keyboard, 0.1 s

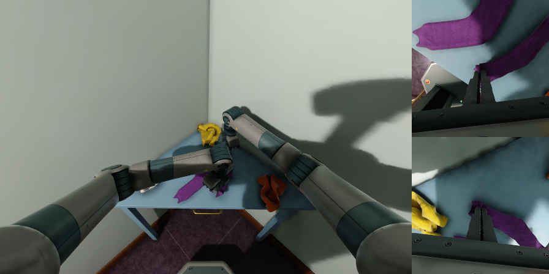R 113 751 542, 0 100 0, 23 0 -97, 3. L 48 751 340, 0 100 0, 71 0 70, 4. Base. Head 0 49. Camera 1597, 0 75 66, 100 0 0

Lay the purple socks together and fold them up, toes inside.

R> a5 r1 L> a6 x2
